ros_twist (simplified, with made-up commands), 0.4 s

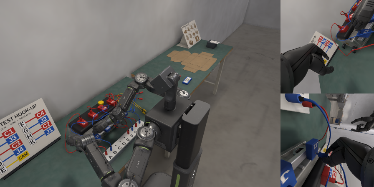R 462 228 143, 78 21 -59, -24 97 3, 3, tips 13 28 104, 13 49 105, 6 38 53, -9 36 47, -18 35 43. L 380 430 235, 30 12 -95, -92 29 -25, 15, tips 12 -20 104, 13 -58 105, 5 -36 62, -8 -34 56, -18 -33 50. Base. Camera -352 850 1137, 48 -66 -58, -81 -59 1

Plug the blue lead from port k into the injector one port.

right_twist: {linear: {x: 0.001, y: -0.002, z: -0.014}, angular: {x: 0.01, y: 0.01, z: 0.00}}
right_gripper: {position: 0.000}
right_thumb: {thumb_x: 0.000, thumb_y: 0.000, thumb_z: 0.000}
right_index: {index_x: 0.000, index_y: 0.000, index_z: 0.000}
right_middle: {middle_x: 0.000, middle_y: 0.000, middle_z: 0.000}
right_ring: {ring_x: 0.000, ring_y: 0.000, ring_z: 0.000}
right_little: {little_x: 0.000, little_y: 0.000, little_z: 0.000}
left_twist: {linear: {x: 0.000, y: 0.000, z: 0.000}, angular: {x: 0.00, y: 0.00, z: 0.00}}
left_gripper: {position: 0.015}
left_thumb: {thumb_x: 0.000, thumb_y: 0.000, thumb_z: 0.000}
left_index: {index_x: 0.000, index_y: 0.000, index_z: 0.000}
left_middle: {middle_x: 0.000, middle_y: 0.000, middle_z: 0.000}
left_ring: {ring_x: 0.000, ring_y: 0.000, ring_z: 0.000}
left_little: {little_x: 0.000, little_y: 0.000, little_z: 0.000}
cmd_vel: {linear: {x: 0.000, y: 0.000}, angular: {z: 0.000}}
